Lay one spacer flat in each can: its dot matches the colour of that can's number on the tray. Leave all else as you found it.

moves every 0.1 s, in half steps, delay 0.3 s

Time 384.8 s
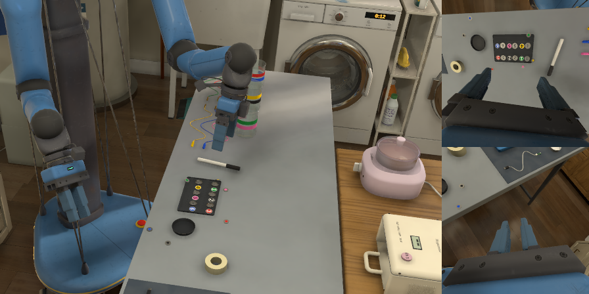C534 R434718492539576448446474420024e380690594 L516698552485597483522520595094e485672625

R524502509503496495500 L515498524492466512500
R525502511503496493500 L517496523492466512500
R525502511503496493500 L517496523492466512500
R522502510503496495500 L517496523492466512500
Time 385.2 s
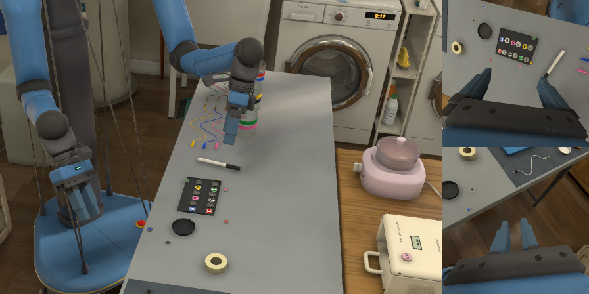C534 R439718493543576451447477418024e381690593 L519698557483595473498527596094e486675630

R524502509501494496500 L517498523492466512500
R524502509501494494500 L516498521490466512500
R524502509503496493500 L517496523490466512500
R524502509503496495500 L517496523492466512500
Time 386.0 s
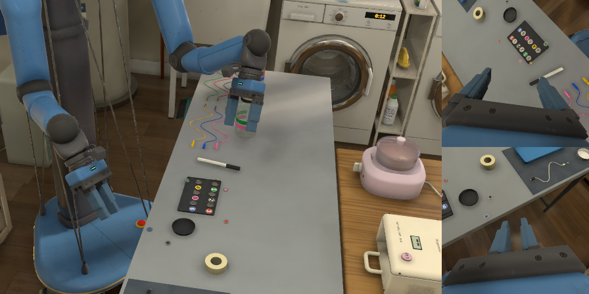C534 R451720498552574457452485414024e381690592 L527696568486586451441533574094e483682645

R522504510503494495500 L519496525490466512500
R522504510503496495500 L519496525490466512500
R522504510501496496500 L519498525492466512500
R524504509501496494500 L519496525492466512500
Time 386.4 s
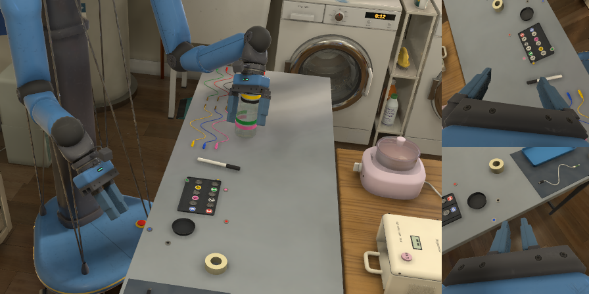C534 R456721500557572461454489412024e382690591 L531695573492581442421530553094e481685651

R524506509503496493500 L519496525492466512500
R522506510503496495500 L519496525492466510500
R522506510503496495500 L519498525492466512500
R522506510503496495500 L520498527492466512500
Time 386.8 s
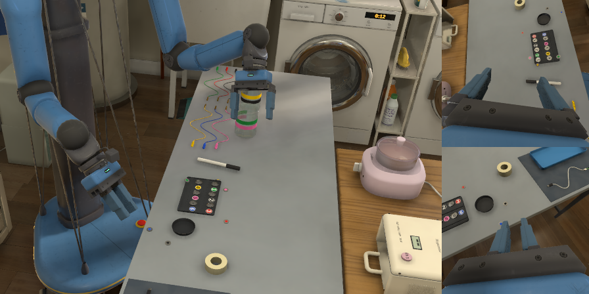C534 R461722502561571464456492410024e382690591 L535695578500578437409526532094e478686655

R522508508503496495500 L520498527490466512500
R522508508503496495500 L520496527490466512500
R520510510501496496500 L519496525492468512500
R520512508501496496500 L520498527492466510500
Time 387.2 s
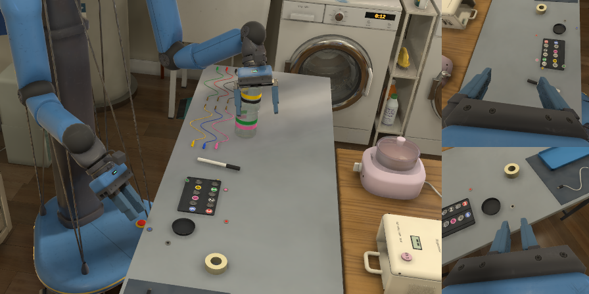C534 R466723504564569467459495409024e383690589 L540694584510574434402518505094e474688659

R518516507503496495500 L520498529492466512500
R516516507501496496500 L520496527492466512500
R511518506501498496500 L516498521494472509500
R509520504 L511500516495480507500
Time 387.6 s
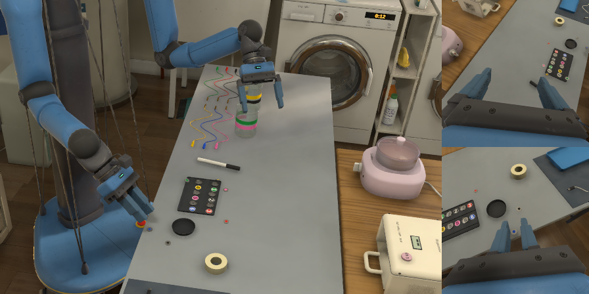C534 R471727506568567471462499408024e385690588 L545694590523571433404507475094e469689663

R507520503 L506498509496488503500
R502516502500498500500
R500512500 L500500502
R500506498
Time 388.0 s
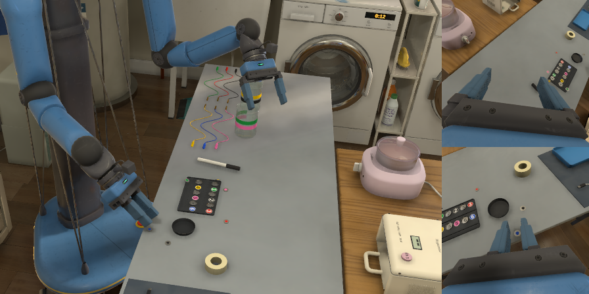C534 R473731507570566472463500407024e385690588 L548693594529569434409500459094e468689665

hold
hold
R500502502
R500510502
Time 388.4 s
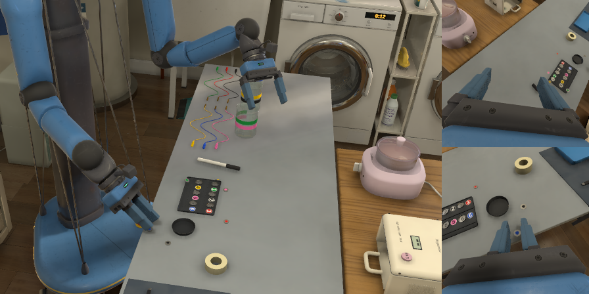C534 R473733507570566473463500407024e385690587 L548693594530569434409500459094e467689665

R498518500
R500516500
R500512500
hold
R500504500
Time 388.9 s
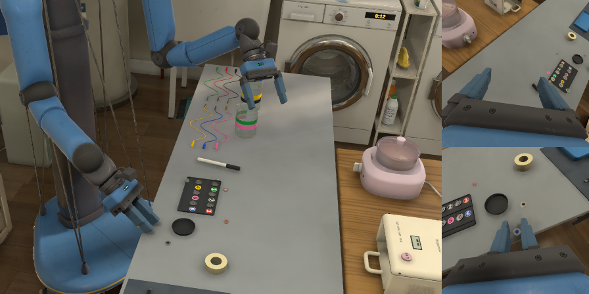C534 R473736507570566472463500407024e385690587 L548693594530569434409500459094e467689665

hold
R500504500500500500488
hold
hold
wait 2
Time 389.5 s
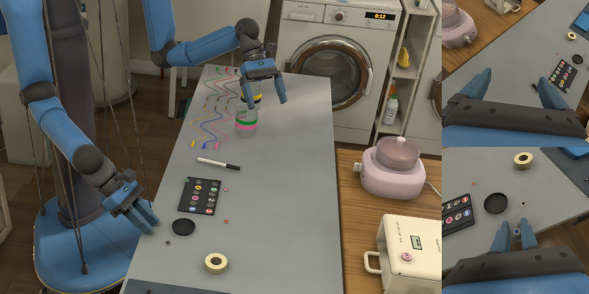C534 R473736507570566472463500407024e385690587 L548693594530569434409500459094e467689665

L500500498
hold
hold
L500500500
hold
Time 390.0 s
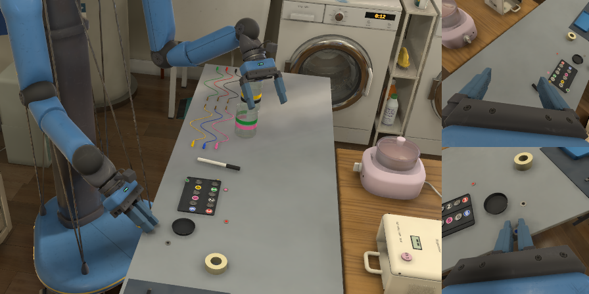C534 R473736507570566472463500407015e385690587 L548693594530569434409500459094e467689665

hold
R500494502
R503484505
R518474519500498500500
R536470536500496500500
R553474553500492500500
R565482569500490500500
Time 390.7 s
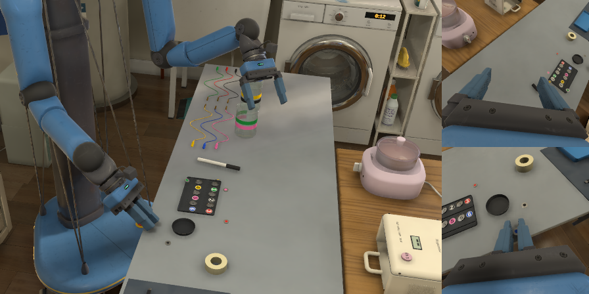C534 R474734508570566473464500407015e385690588 L548693594530569434409500459094e467690665

R572492575500490500500
R572500573500490498500
R559508560500490498500
R542516547502492500500
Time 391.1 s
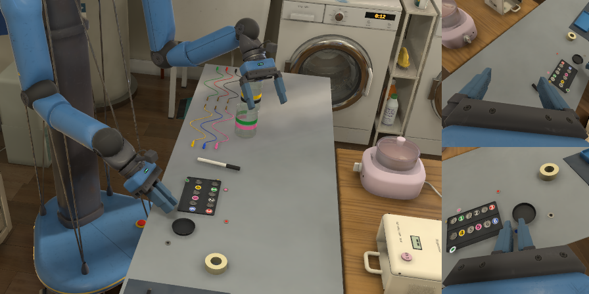C534 R487729521571566477469500405015e386690589 L548693594530569434409500459094e467690665

R526520529
R511522512500498498500
R503516504
R500508500
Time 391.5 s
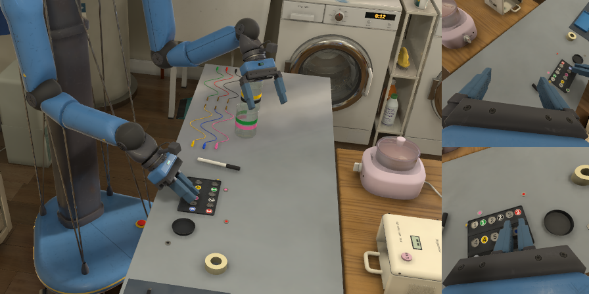C534 R499732534573566481475500403015e389690588 L548693594530569434409500459094e467689665

hold
hold
hold
R500500500500500500509
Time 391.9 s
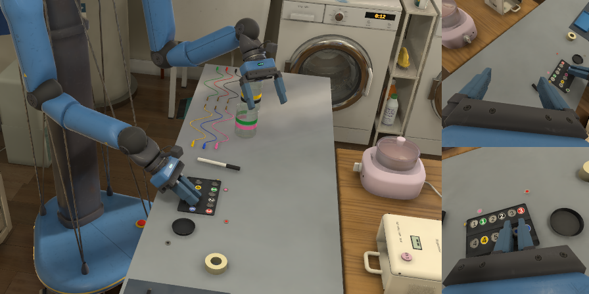C534 R500735534574565482476500403015e390690588 L548693594530569434409500459094e467689665

hold
hold
hold
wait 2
R500494500
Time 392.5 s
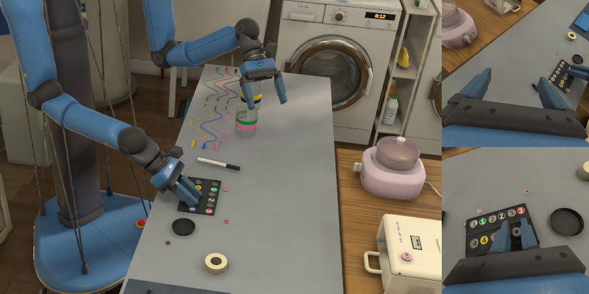C534 R500735534574565482476500403024e390690588 L548693594530569434409500459094e467689665

R500486500
R507480495500498500500
R520476486500496500500
R538476474500494498500
R554484463500492498500
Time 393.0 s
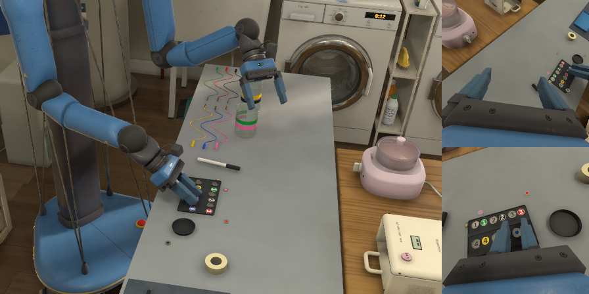C534 R500732533574565482476500403024e390690588 L548693594530569434409500459094e467689665

R563494457499490496500
R564502455499488496500
R557508460500490498500
R543510469500492498500
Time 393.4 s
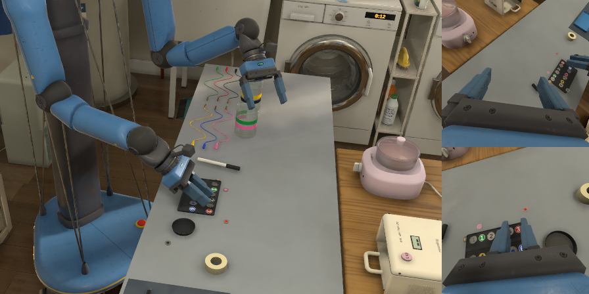C534 R510729527575564486481500402024e398688582 L548693594530569434409500459094e467690665

R527514480
R513514491
R504510497
hold
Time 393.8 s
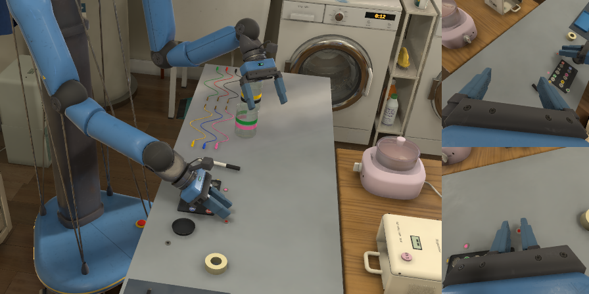C534 R521731519578562491488500401024e411682572 L548693594530569434409500459094e467689665

hold
R500510500
R500518500
R500516502
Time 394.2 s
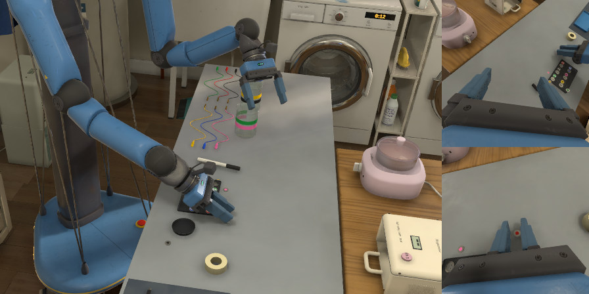C534 R522733518578562491488500401024e413681570 L548693594530569434409500459094e467689665

R500512500
hold
R500502500500498498489
hold
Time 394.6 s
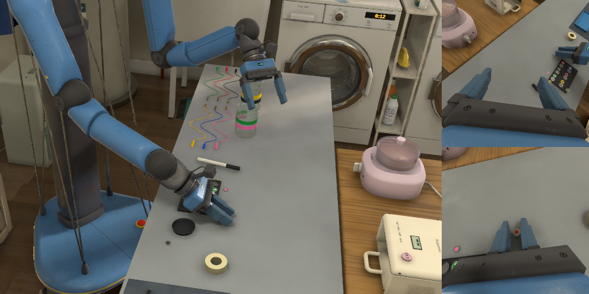C534 R522736518578562491488500401024e414680569 L548693594530569434409500459094e467689665

hold
hold
hold
hold
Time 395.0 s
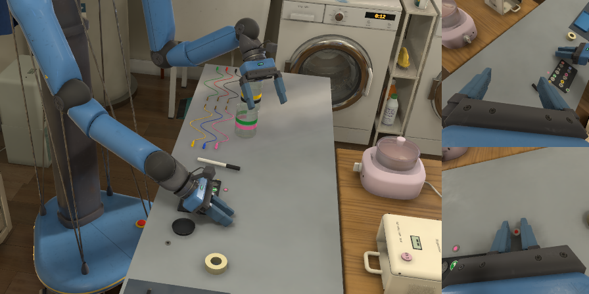C534 R522736518578562491489500401018e414680569 L548693594530569434409500459094e467689665

hold
R500502500500500502497
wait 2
R498494502
R497486505
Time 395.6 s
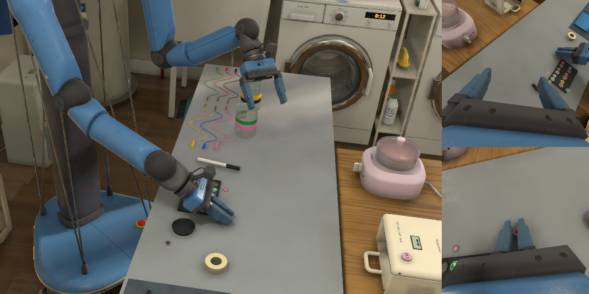C534 R522736518578562491489500401015e414680569 L548693594530569434409500459094e467689665

R492472512
R480468524
R468474543500500502500
R458486557
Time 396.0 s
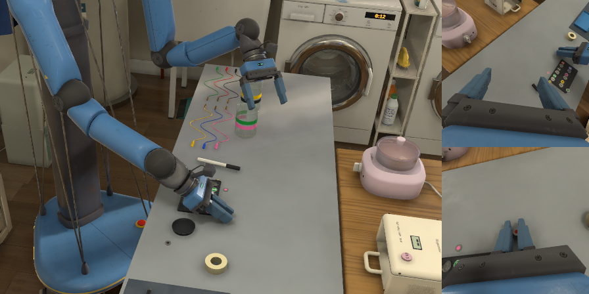C534 R522734519578562491489500401015e413681570 L548693594530569434409500459094e467690665

R462502553500500502500
R473518538
R486522521
R495520507
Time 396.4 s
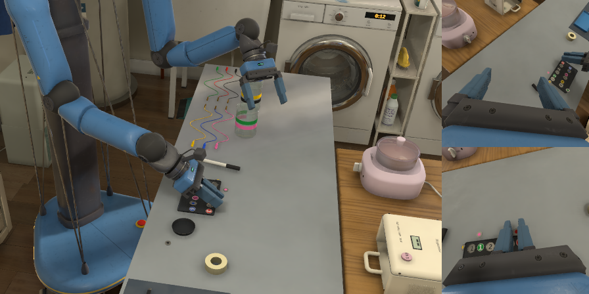C534 R514730529577563491489500401015e404686578 L548693594530569434409500459094e467689665

R498514500
R500508500
hold
hold
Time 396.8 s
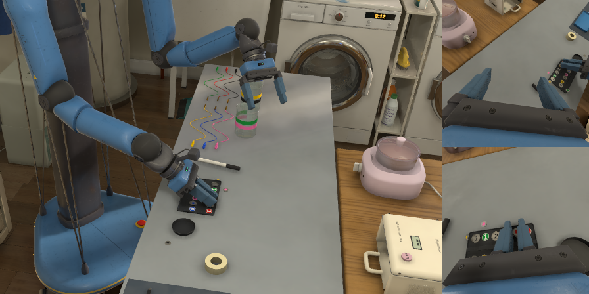C534 R511734533577564492489500401015e400687581 L548693594530569434409500459094e467689665

hold
R500500500500500502509
hold
hold
hold
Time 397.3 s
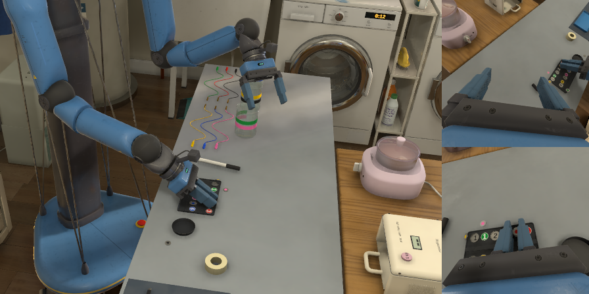C534 R511735533577564492489500401015e400687581 L548693594530569434409500459094e467689665

hold
hold
R500494498
R498486498
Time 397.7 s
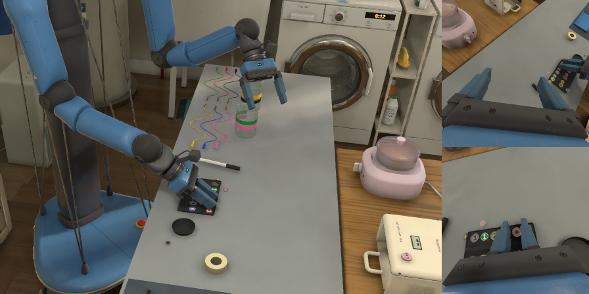C534 R512735533576564492489500401024e400687581 L548693594530569434409500459094e467689665

R491478487500502500500
R480476471500506500500
R466480454500510500500
R454486434500514500500
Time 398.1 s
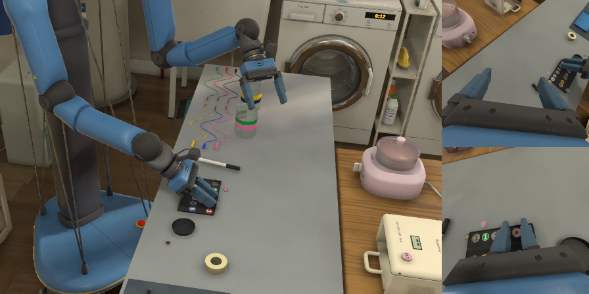C534 R511733532576564492489500401024e400687581 L548693594530569434409500459094e467689665

R450490422500516500500
R447496421500516500500
R447502419498516500500
R447506419498516500500
